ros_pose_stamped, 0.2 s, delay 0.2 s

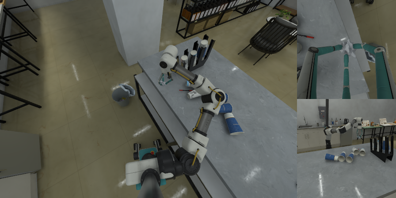R 630 -225 1060, 0 0 -100, 51 86 0, 31, tips 0 -20 200, 22 14 200, -18 9 200. Base. Head -9 63. Camera 142 -22 1765, 45 -6 -89, -15 -99 -1
pose: {position: {x: 0.6305, y: -0.2255, z: 1.0597}, orientation: {x: 0.267, y: 0.964, z: 0.000, w: 0.002}}
gripper: {position: 0.0314}
thumb: {thumb_x: 0.0000, thumb_y: -0.0201, thumb_z: 0.1997}
index: {index_x: 0.0222, index_y: 0.0139, index_z: 0.2004}
middle: {middle_x: -0.0177, middle_y: 0.0094, middle_z: 0.1997}
base: {forward: 0.0000, left: 0.0000, turn_left: 0.000}
head: {pan: -0.152, tilt: 1.100}

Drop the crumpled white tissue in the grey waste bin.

pose: {position: {x: 0.6309, y: -0.2248, z: 1.0595}, orientation: {x: 0.266, y: 0.964, z: -0.001, w: 0.001}}
gripper: {position: 0.0169}
thumb: {thumb_x: 0.0000, thumb_y: -0.0126, thumb_z: 0.1978}
index: {index_x: 0.0108, index_y: 0.0059, index_z: 0.1972}
middle: {middle_x: -0.0088, middle_y: 0.0051, middle_z: 0.1974}
base: {forward: 0.1168, left: 0.0342, turn_left: 0.167}
head: {pan: -0.152, tilt: 1.098}
